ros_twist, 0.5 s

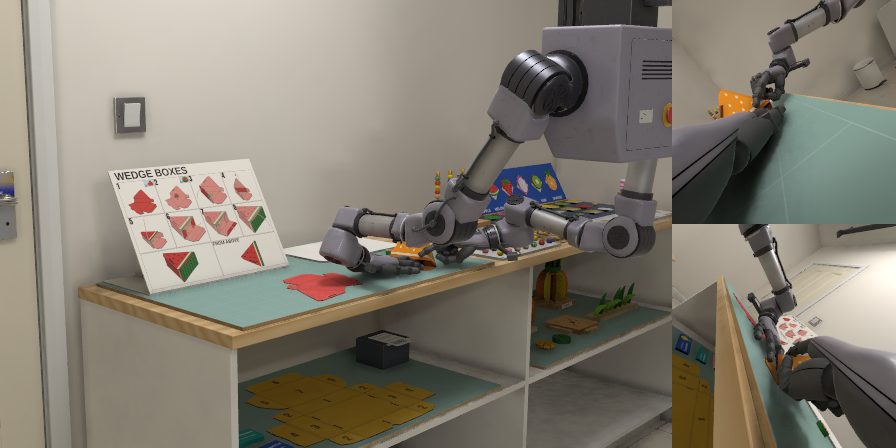R 505 -65 811, 55 36 -75, 31 75 58, 0, tips 33 78 95, 27 115 119, 5 40 64, -11 37 59, -27 36 54. L 524 82 757, -1 -38 -92, 3 92 -38, 31, tips 56 -104 74, 30 -145 95, 5 -155 97, -20 -146 96, -44 -122 86. Base. Camera -943 1649 1297, 72 -67 -17, -68 -73 0

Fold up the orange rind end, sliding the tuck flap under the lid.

right_twist: {linear: {x: -0.002, y: 0.004, z: -0.010}, angular: {x: 0.02, y: -0.07, z: -0.03}}
right_gripper: {position: 0.000}
right_thumb: {thumb_x: 0.000, thumb_y: 0.000, thumb_z: 0.000}
right_index: {index_x: -0.002, index_y: -0.004, index_z: 0.001}
right_middle: {middle_x: 0.000, middle_y: 0.000, middle_z: 0.000}
right_ring: {ring_x: 0.000, ring_y: 0.000, ring_z: 0.000}
right_little: {little_x: 0.000, little_y: 0.000, little_z: 0.000}
left_twist: {linear: {x: 0.000, y: 0.000, z: 0.000}, angular: {x: 0.00, y: 0.00, z: 0.00}}
left_gripper: {position: 0.028}
left_thumb: {thumb_x: 0.000, thumb_y: 0.000, thumb_z: 0.000}
left_index: {index_x: -0.002, index_y: 0.001, index_z: 0.002}
left_middle: {middle_x: 0.000, middle_y: 0.001, middle_z: 0.010}
left_ring: {ring_x: 0.000, ring_y: 0.003, ring_z: -0.002}
left_little: {little_x: -0.001, little_y: 0.002, little_z: 0.003}
cmd_vel: {linear: {x: 0.000, y: 0.000}, angular: {z: 0.000}}
